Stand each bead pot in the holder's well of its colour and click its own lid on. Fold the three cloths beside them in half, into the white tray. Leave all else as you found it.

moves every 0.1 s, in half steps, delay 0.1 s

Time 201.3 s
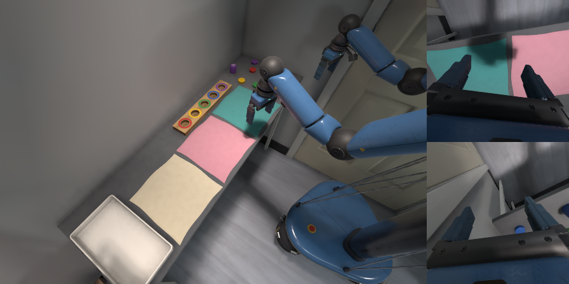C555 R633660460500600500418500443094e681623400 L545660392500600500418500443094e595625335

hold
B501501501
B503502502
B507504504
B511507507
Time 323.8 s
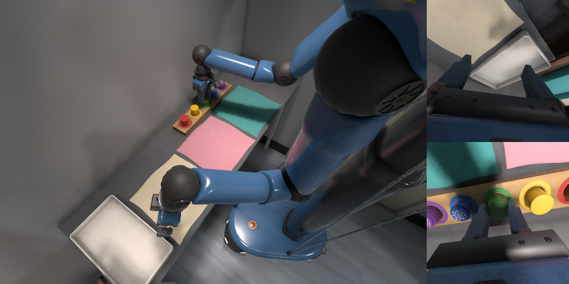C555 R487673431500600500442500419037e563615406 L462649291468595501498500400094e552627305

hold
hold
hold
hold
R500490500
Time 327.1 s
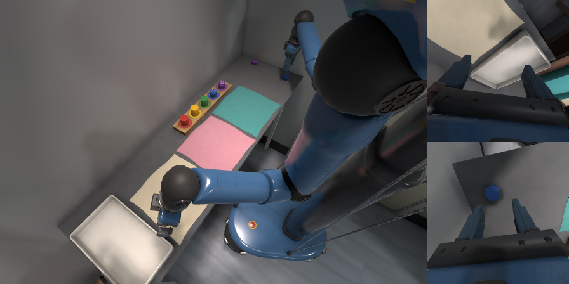C555 R597667484499600500442500418052e604626407 L462649291468595501498500400094e552627305

R507544504
R500536500
R499524499
R500512500
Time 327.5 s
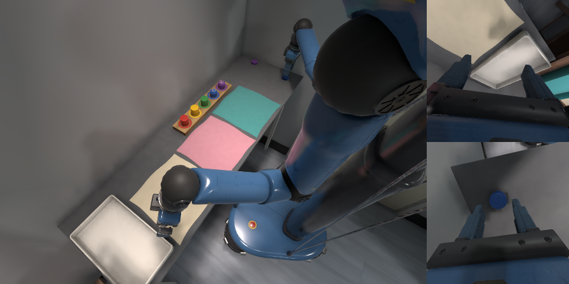C555 R599676485500600500442500418052e605626406 L462649291468595501498500400094e552627305

hold
hold
hold
R500504500
R499510499
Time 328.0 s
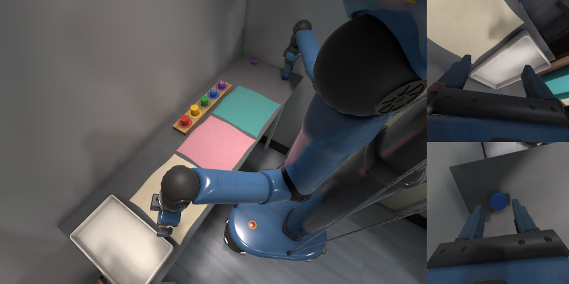C555 R599677486500600501442500418052e605626406 L462649291468595500498500400094e552627305

R500516497
R501522499
R500524500
R500522500
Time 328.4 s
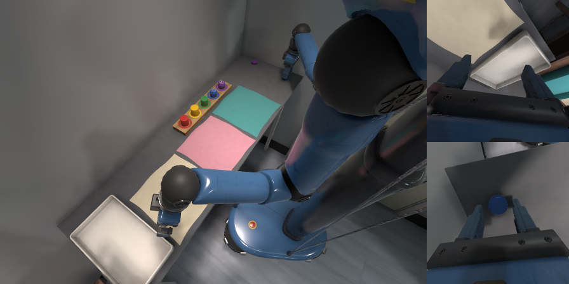C555 R599681485500600500442500418052e605627406 L462649291468595501498500400094e552627305

R500518500
R500512500
R500506500
hold
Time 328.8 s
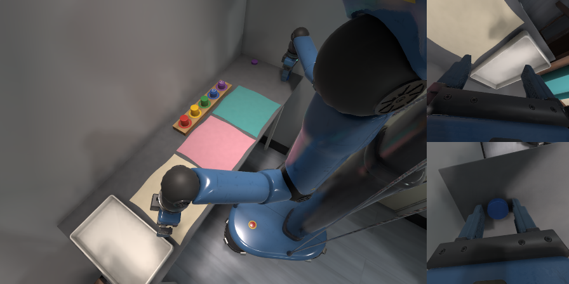C555 R599685485500600500442500418052e605627405 L462649291468595501498500400094e552627305

hold
R500498500500500500478
hold
hold
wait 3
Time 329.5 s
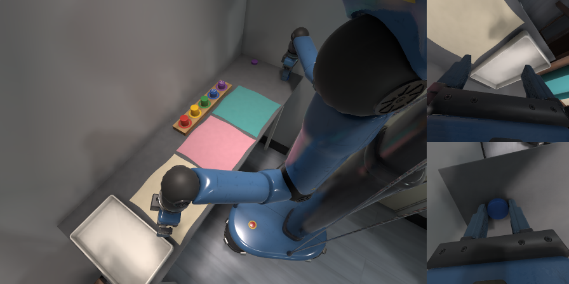C555 R599685485500600500442500418037e605627405 L462649291468595500498500400094e552627305

hold
hold
R500500500500500500493
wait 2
R501492499
R501482499
R500466500
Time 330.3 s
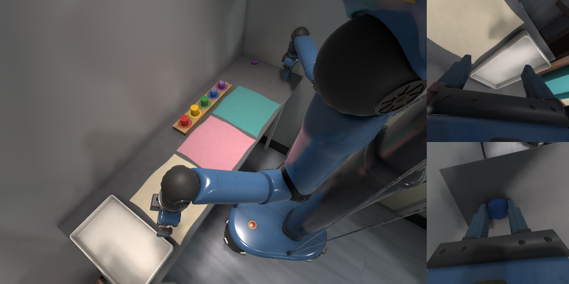C555 R599684485500600500442500418037e605627405 L462649291468595500498500400094e552627305

R500450500
R496438499
R487438496
R466450486
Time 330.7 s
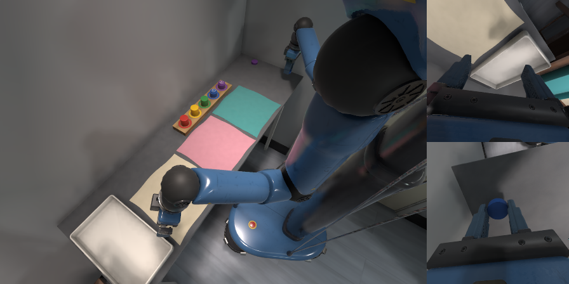C555 R598672485500600501442501418037e605627406 L462649291468595500498500400094e552627305

R443464478
R426482470
R415494468
R412500468499500501500
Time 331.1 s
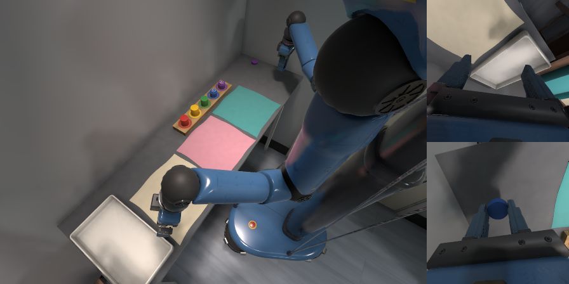C555 R584666480501600501442501418037e603627405 L462649291468595500498500400094e552627305

R410500466
R412500465
R412500465
R412500468
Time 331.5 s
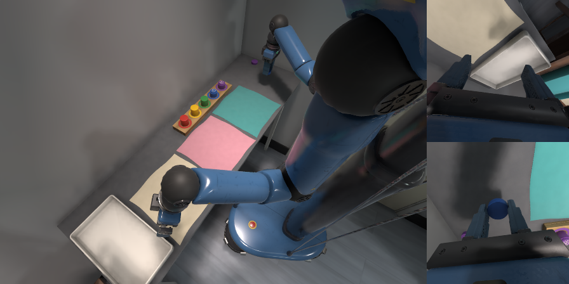C555 R565666472500600500442500419037e600627403 L462649291468595500498500400094e552627305

R412500468
R410500466
R410500466
R412498468
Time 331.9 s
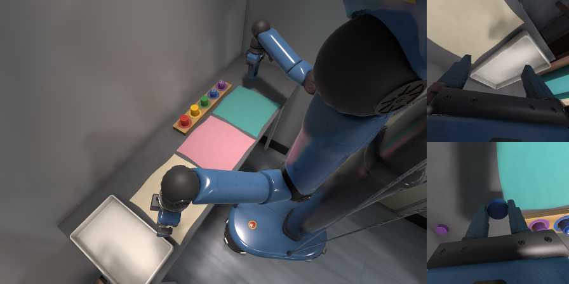C555 R545666465500600500442501419037e595626405 L462649291468595500498500400094e552627305

R412498468
R410500466
R412500465
R413498466
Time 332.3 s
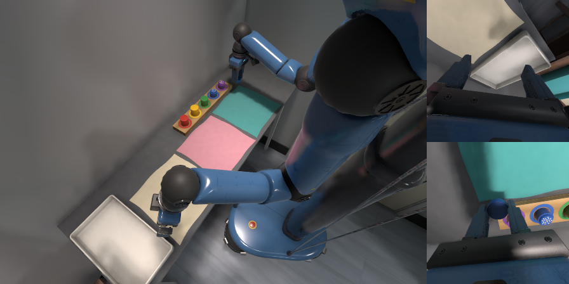C555 R525666457500600500442500419037e587624408 L462649291468595500498500400094e552627305

R412498468
R415500468
R422500469
R439506477
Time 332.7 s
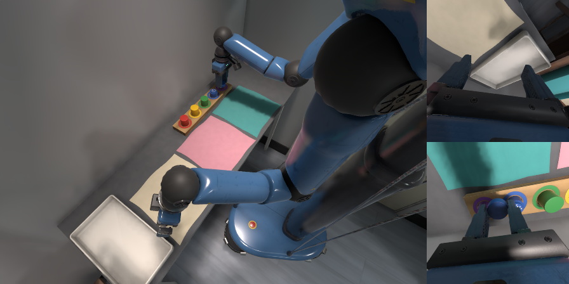C555 R506666450500600500442500419037e575620410 L462649291468595500498500400094e552627305

R457514484
R479518490
R494516497
hold
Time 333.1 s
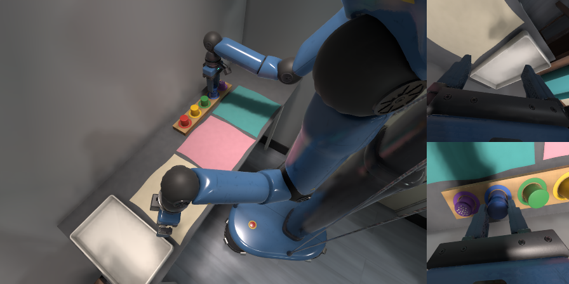C555 R498669447500600500442500419037e569617410 L462649291468595500498500400094e552627305

hold
R500500500
hold
R500500500
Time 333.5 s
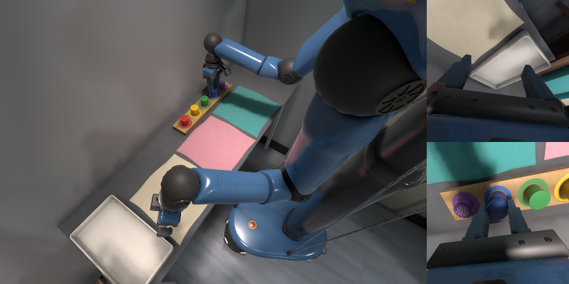C555 R498670447500600500442500419037e569618410 L462649291468595501498500400094e552627305

R501504501
R501508501
R501510499
R501508499
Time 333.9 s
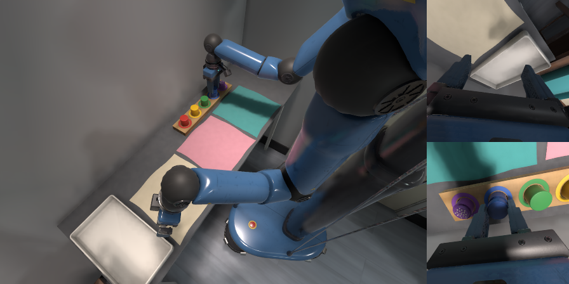C555 R498671447500600500442500419037e569618410 L462649291468595501498500400094e552627305

R500508500
R500508500
hold
R500504500500500500510
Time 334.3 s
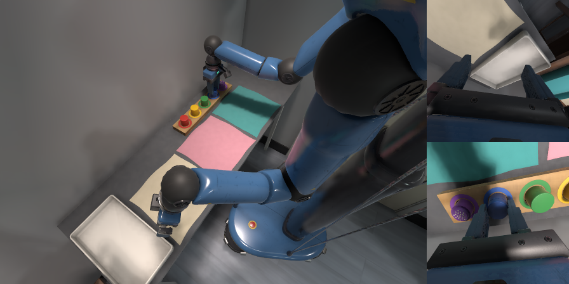C555 R498672447500600500442500419037e569618410 L462649291468595501498500400094e552627305

hold
hold
hold
R500502500
hold
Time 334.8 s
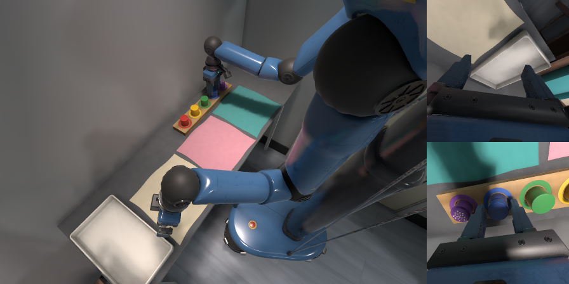C555 R498673447500600500442500419047e569618410 L462649291468595501498500400094e552627305

hold
hold
R500492500
R500486500
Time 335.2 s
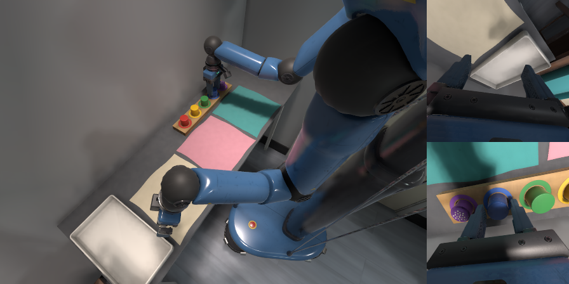C555 R498673447500600500442500419047e569618410 L462649291468595501498500400094e552627305

R500484500
R501484499
hold
R500496500
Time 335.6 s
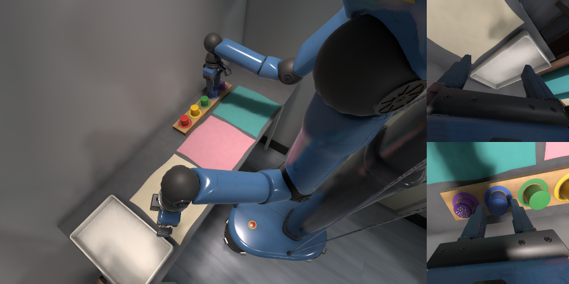C555 R498669447500600500442500419047e569618410 L462649291468595500498500400094e552627305

R500500500500500500466
hold
hold
hold
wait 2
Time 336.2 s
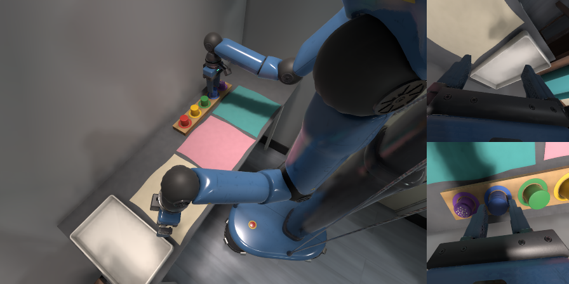C555 R498669447500600500442500419033e569618410 L462649291468595500498500400094e552627305

hold
hold
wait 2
R500502500
R501506501
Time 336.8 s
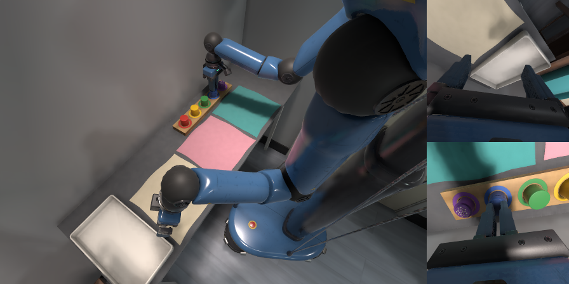C555 R498669447500600500442500419013e569618410 L462649291468595501498500400094e552627305

R503508500
R501508499
R501512499
R501516499
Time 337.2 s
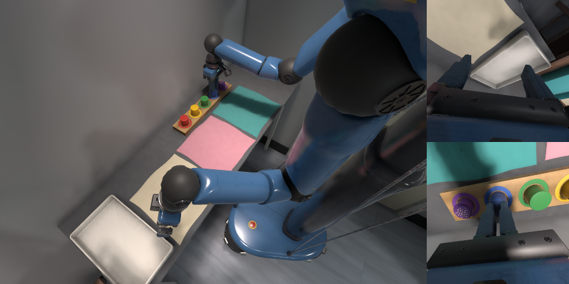C555 R498670447500600500442500419013e569618410 L462649291468595501498500400094e552627305

R503520500
R504524499
R504526499
R504528499
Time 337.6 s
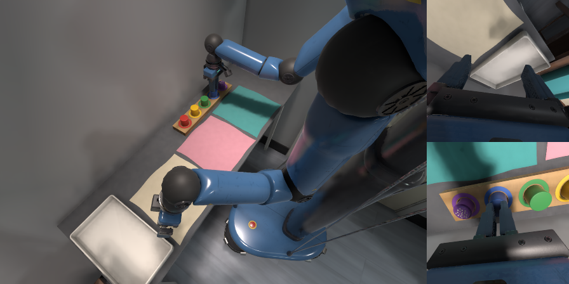C555 R498671447499600501442500419013e569618410 L462649290467595501498500400094e552627305

hold
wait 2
R503524497
R501518499
R501512499
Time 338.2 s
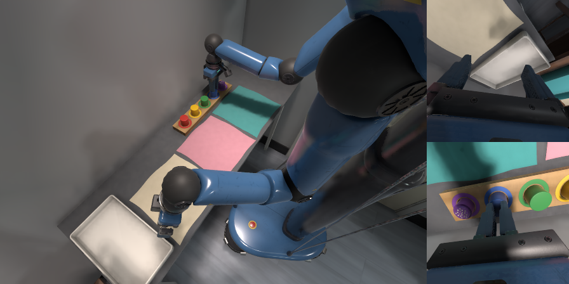C555 R498671447499600501442500419013e569618410 L463649290467595501498500400094e552627305

R501504499
R501500499
R500496500500500500535
R500494500
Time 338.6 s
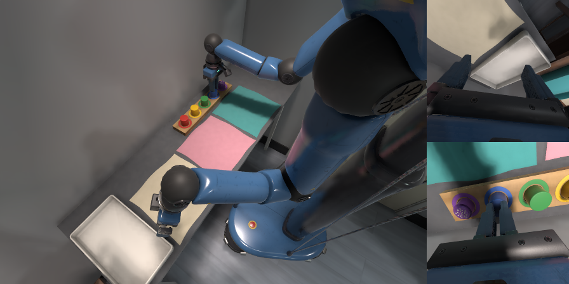C555 R498670447500600500442500419013e569618410 L462649291468595500498500400094e552627305

hold
hold
hold
hold
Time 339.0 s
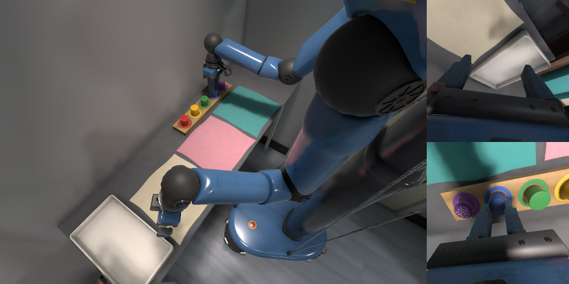C555 R498670447500600500442500419035e569618410 L462649291468595501498500400094e552627305

hold
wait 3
R500506500
R500512500
R500514500
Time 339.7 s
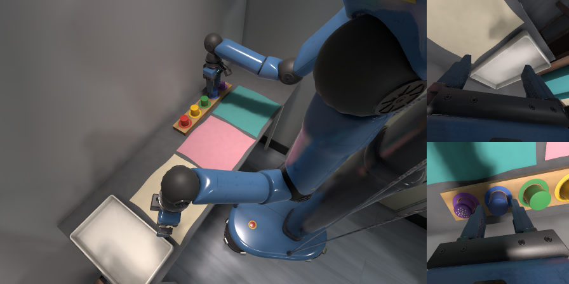C555 R498670447500600500442500419048e569618410 L462649291468595501498500400094e552627305

R500512500
hold
R501502499
R500500500500500500484
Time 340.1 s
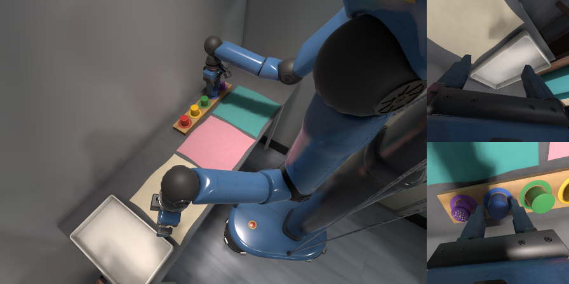C555 R498673447500600500442500419048e569618410 L462649291468595501498500400094e552627305

R500500500
hold
hold
hold
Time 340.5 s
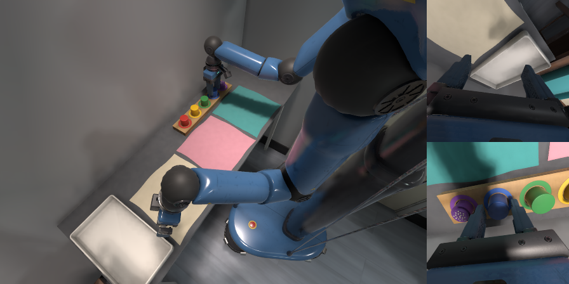C555 R498673447500600500442500419043e569618410 L462649291468595501498500400094e552627305

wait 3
R500498500
R500496500
R500494500
R500494500
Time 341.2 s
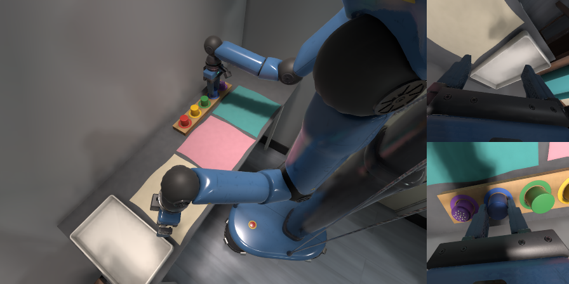C555 R498672447500600500442500419037e569618410 L462649291468595500498500400094e552627305

hold
hold
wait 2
R500502500
R500504500
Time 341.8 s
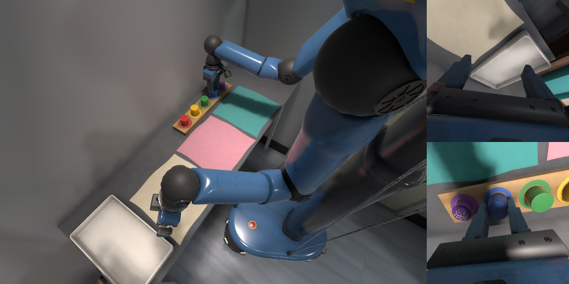C555 R498672447500600500442500419037e569618410 L462649291468595500498500400094e552627305

R500504500
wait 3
R501500499500500500521
hold
hold
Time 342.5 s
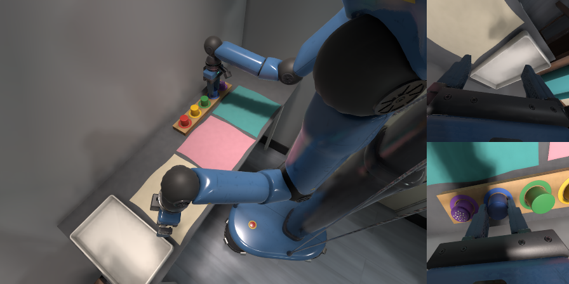C555 R498673447500600500442500419037e569618410 L462649291468595500498500400094e552627305

hold
hold
hold
hold
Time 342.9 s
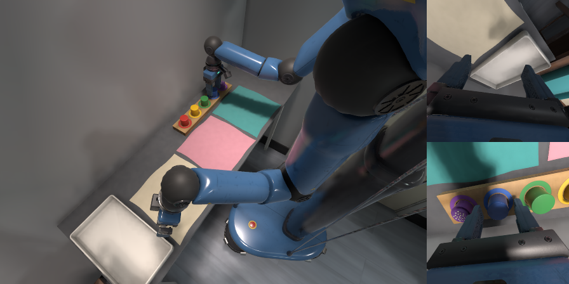C555 R498673447500600500442500419058e569618410 L462649291468595501498500400094e552627305

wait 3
R500492500
R501482501
R504468504
R510458513
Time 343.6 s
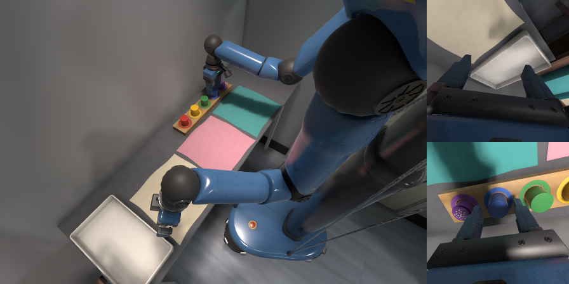C555 R498671447500600500442500419058e569618410 L462649291468595500498500400094e552627305

R526470533
R545488554
R556498565
R559498571500500500497
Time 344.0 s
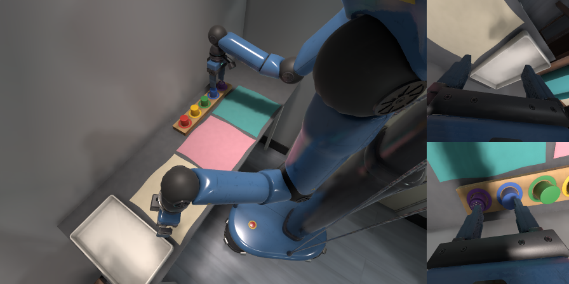C555 R504665454500600500442500419058e572618412 L462649291468595501498500400094e552627305

R561498572
R559500571
R559500571
R559500571
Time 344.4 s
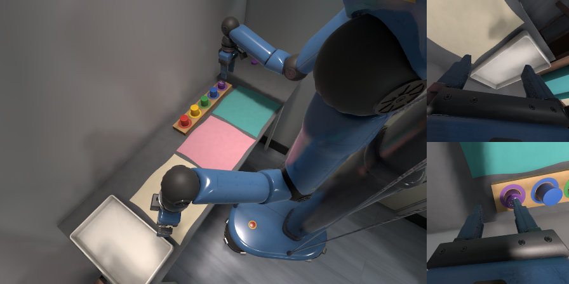C555 R517665470500600500442500419055e577619417 L462649291468595501498500400094e552627305

R561500572
R559500574
R558498572
R559498571
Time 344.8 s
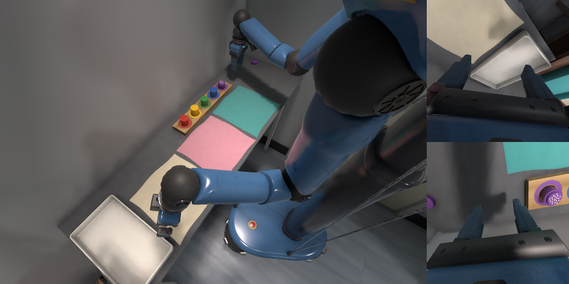C555 R531665486500600500442500419055e580617424 L462649291468595501498500400094e552627305

R561500572
R561500572501500499497
R558498572
R558498572
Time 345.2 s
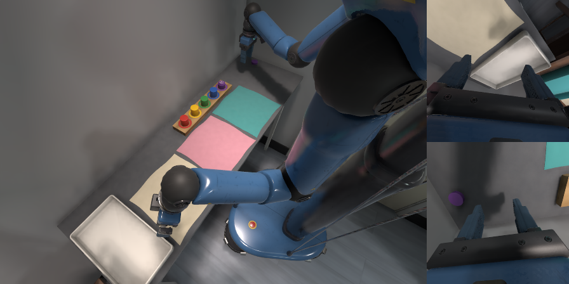C555 R544665502500600500442500418055e583614433 L462649291468595501498500400094e552627305

R556500568
R552504561
R539516546
R526532531
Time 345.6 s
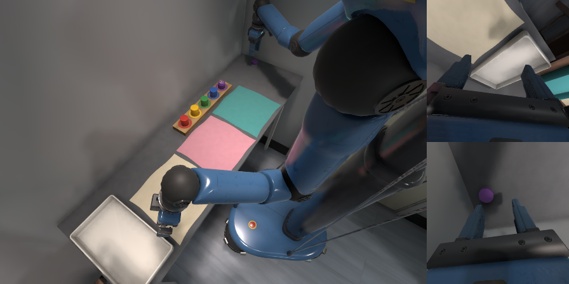C555 R556666517500600500442500418052e586609443 L462649291468595501498500400094e552627305

R513542515
R503542506
R500534500
R499522499
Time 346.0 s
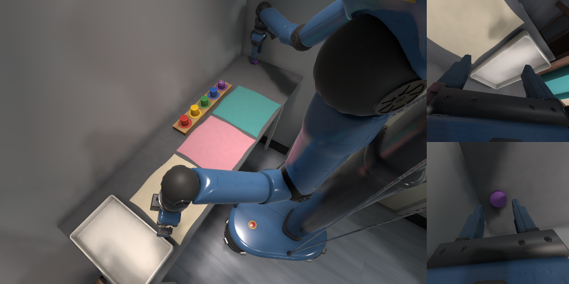C555 R560674521500600500442500418052e586606447 L462649291468595501498500400094e552627305

hold
R500502500
hold
hold
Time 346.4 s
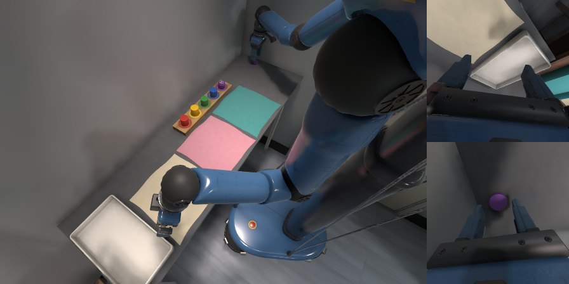C555 R560677521500600500442500418052e586606447 L462649291468595500498500400094e552627305

R500504500
R501510499
R500516500
R500520500
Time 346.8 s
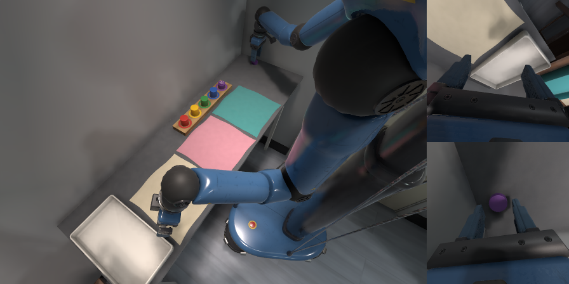C555 R560678521500600500442500418052e586606447 L462649291468595500498500400094e552627305

R500522500
R500522500
R500518500
R500512500
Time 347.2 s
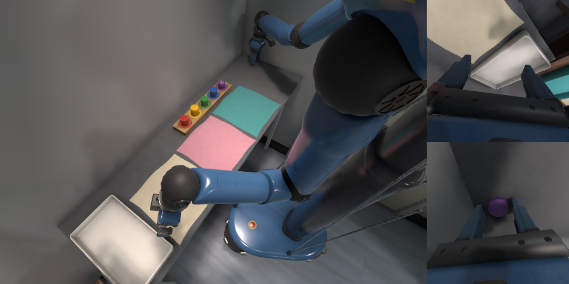C555 R560683521500600500442500418052e586605448 L462649291468595501498500400094e552627305

R500506500
hold
hold
R501500499500500500478
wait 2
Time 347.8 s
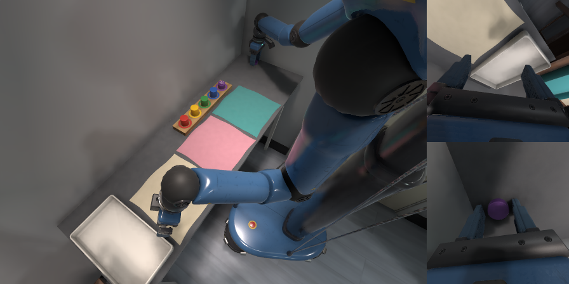C555 R560685521500600500442500418052e586604449 L462649291468595500498500400094e552627305

hold
hold
hold
hold
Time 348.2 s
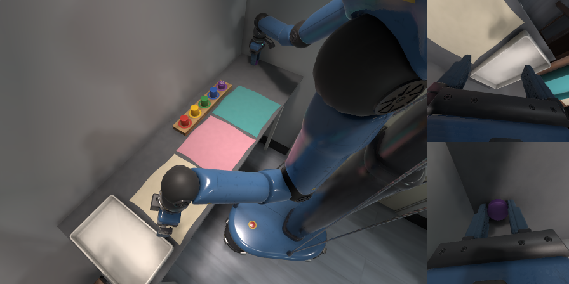C555 R560685521500600500442500419037e586604449 L462649291468595500498500400094e552627305

R500498500500500500492
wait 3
R500492500
R500480500
R500464500
R499448499
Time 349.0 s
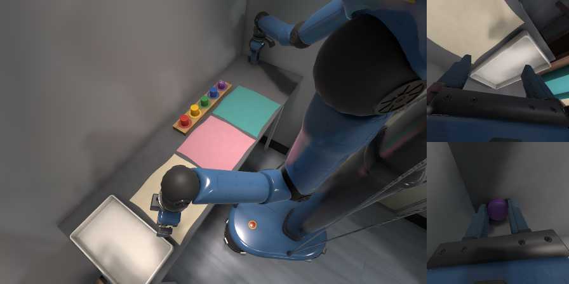C555 R560683521500600500442500419037e586605448 L462649291468595500498500400094e552627305

R496438496
R490436487
R475450468
R458466451
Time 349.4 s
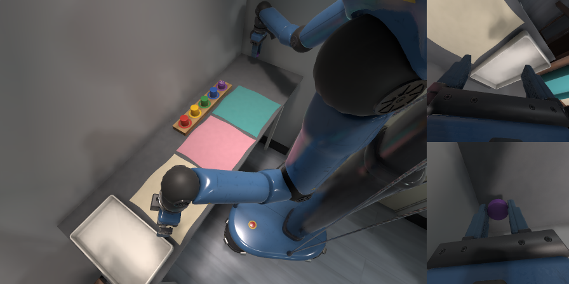C555 R559670520500600501442501419037e586608445 L462649291468595500498500400094e552627305

R446484437
R438496429
R436502428499500501500
R438500426
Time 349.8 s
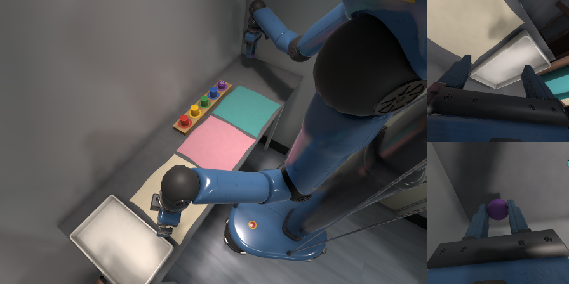C555 R548666507500600501442501419037e583613436 L462649291468595500498500400094e552627305

R438500426
R438500426
R436500428
R436500428
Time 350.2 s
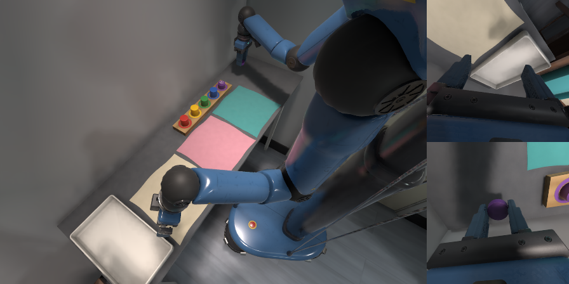C555 R534666491500600500442500419037e580617426 L462649291468595500498500400094e552627305

R436500428
R439500428
R441500429
R444500435
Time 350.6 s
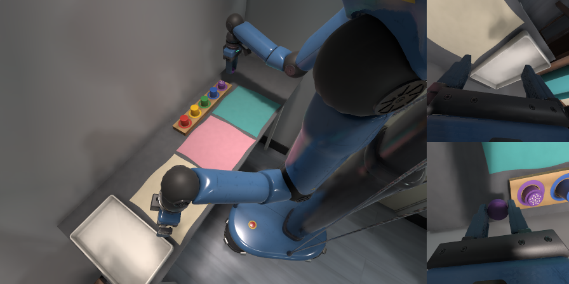C555 R520666475500600500442500419037e577618420 L462649291468595500498500400094e552627305

R455508449
R468514464
R484518482
R496516496
